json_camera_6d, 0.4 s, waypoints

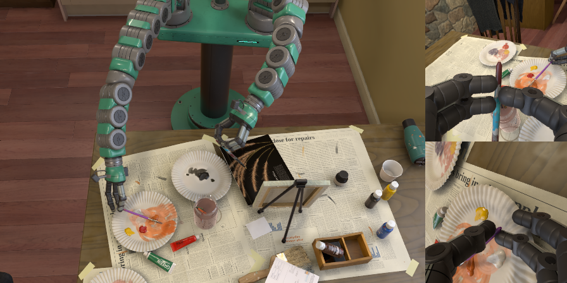R -326 226 1422, 7 99 16, -62 -8 78, 7, tips 0 -9 146, 12 25 147, -12 6 145. L 25 13 1236, -62 78 -6, -61 -44 66, 1, tips 0 11 130, 12 -7 130, -12 -7 130. Camera 1365, 3 -56 -83
{"right": {"position": [-0.326, 0.226, 1.422], "rotation": [-0.782, 0.150, -0.605, -0.620, -0.080, 0.781], "gripper": 0.007, "thumb": [0.000, -0.009, 0.146], "index": [0.012, 0.025, 0.147], "middle": [-0.012, 0.006, 0.145]}, "left": {"position": [0.025, 0.013, 1.236], "rotation": [-0.488, -0.443, -0.752, -0.615, -0.437, 0.657], "gripper": 0.001, "thumb": [0.000, 0.011, 0.130], "index": [0.012, -0.007, 0.130], "middle": [-0.012, -0.007, 0.130]}}

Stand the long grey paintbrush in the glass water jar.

{"right": {"position": [-0.326, 0.224, 1.433], "rotation": [-0.838, 0.144, -0.526, -0.543, -0.129, 0.830], "gripper": 0.000, "thumb": [0.000, -0.007, 0.145], "index": [0.012, 0.025, 0.147], "middle": [-0.012, 0.002, 0.144]}, "left": {"position": [0.016, 0.018, 1.220], "rotation": [-0.424, -0.427, -0.799, -0.693, -0.415, 0.590], "gripper": 0.000, "thumb": [0.000, 0.007, 0.127], "index": [0.012, -0.003, 0.128], "middle": [-0.012, -0.004, 0.129]}}
